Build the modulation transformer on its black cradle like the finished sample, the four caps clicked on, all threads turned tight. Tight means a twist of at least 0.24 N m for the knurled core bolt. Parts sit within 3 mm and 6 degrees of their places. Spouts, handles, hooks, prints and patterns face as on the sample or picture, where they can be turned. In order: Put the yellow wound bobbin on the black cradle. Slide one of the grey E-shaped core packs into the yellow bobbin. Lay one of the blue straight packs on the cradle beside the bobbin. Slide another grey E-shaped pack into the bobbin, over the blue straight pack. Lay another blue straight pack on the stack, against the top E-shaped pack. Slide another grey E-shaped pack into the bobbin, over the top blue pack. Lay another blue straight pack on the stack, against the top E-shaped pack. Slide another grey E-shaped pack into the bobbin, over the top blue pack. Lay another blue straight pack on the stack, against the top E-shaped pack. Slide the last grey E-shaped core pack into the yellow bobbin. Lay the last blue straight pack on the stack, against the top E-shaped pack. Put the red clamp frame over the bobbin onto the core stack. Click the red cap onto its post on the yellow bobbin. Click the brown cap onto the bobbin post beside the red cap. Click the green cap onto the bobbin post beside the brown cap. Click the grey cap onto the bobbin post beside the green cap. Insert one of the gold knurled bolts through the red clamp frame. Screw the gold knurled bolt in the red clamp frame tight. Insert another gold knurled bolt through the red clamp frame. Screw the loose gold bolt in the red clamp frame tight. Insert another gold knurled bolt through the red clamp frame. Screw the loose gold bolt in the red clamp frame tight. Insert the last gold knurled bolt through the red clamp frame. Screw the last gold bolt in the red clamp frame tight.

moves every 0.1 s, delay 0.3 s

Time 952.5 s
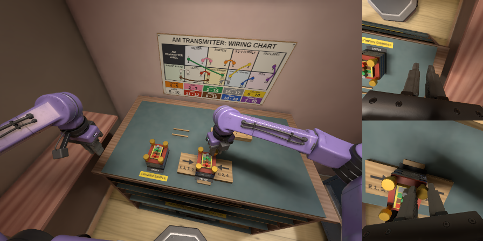C548 R537642331500600500599500515023e608581287 L422619319500600500402500518017e367575256 E505548

R499500500500582500500
R499500500500582500500e497485502
R499500500500582500500
R499500500500582500500e496484502
R499500500500582501500
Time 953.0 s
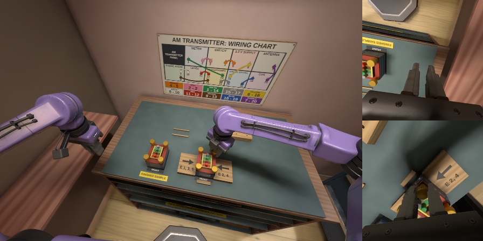C548 R537643331500600500557500418023e608575287 L422619319500600500402500518017e367575256 E505548

R499500500499582500500e496481501
R499500500499582501500
R499500500500582501500e494481501
R499500500500582501500e495482500
R499500500500582501500
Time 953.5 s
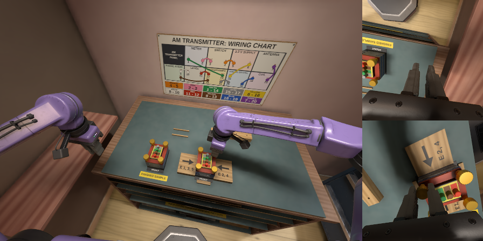C548 R537643331500600501451501413023e606568288 L422619319500600500402500518017e367575256 E505548

R500500500500582501500e493481500
R500500500500582501500
R500500500500582501500e491480500
R500500500500582501500
R500500500500582501500e489479499
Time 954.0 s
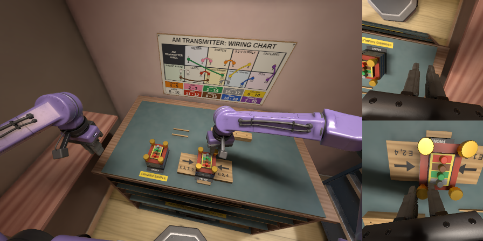C548 R537642331501600500400501507023e603560288 L422619319500600500402500518017e367575256 E505548

R500500500500569501500
R500500500500545501500
hold
hold
hold
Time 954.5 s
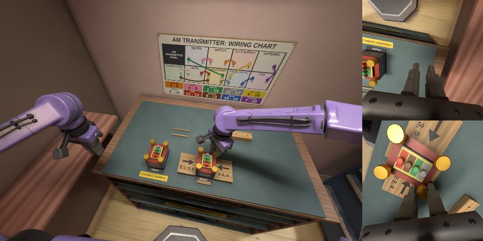C548 R537642331501600500457500590023e599551288 L422619319500600500402500518017e367575256 E505548

hold
R500500500500500500510
R500500500500500500507
hold
hold
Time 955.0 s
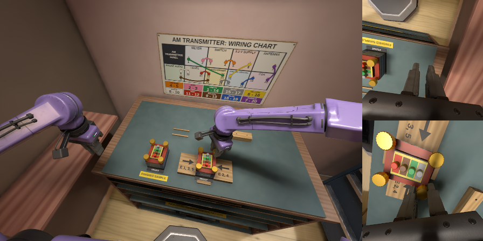C548 R537642331500600500468500595023e598549288 L422619319500600500402500518017e367575256 E505548

R500500500500496501500
R500500500500476501500e507511500
R500500500500451500500
R500500500500432500500e513523501
R500500500500423500500
